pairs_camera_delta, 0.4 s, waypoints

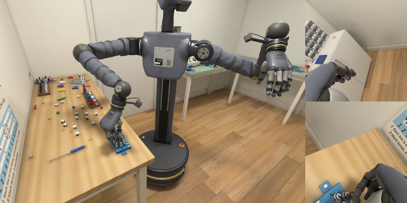R -168 162 679, 5 81 58, -59 50 -64, 0, tips 17 41 107, 19 51 108, 7 44 67, -10 42 60, -22 40 54. L 442 -58 587, -3 88 46, 25 -44 86, 96, tips 15 12 123, 21 -106 124, 4 -106 125, -13 -107 122, -28 -104 102. Base. Camera 530, 3 -88 -47

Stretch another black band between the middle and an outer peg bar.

R: position x=+18 y=+18 z=+0 rotation rx=+1.3 ry=-6.1 rz=-4.9 thumb thumb_x=+1 thumb_y=+4 thumb_z=-3 index index_x=+1 index_y=-4 index_z=-2 middle middle_x=+0 middle_y=+0 middle_z=-1 ring ring_x=+0 ring_y=+0 ring_z=+0 little little_x=+0 little_y=+0 little_z=+0 | L: position x=+0 y=+0 z=+0 | base forward=+0 left=+0 turn_left=+0.0
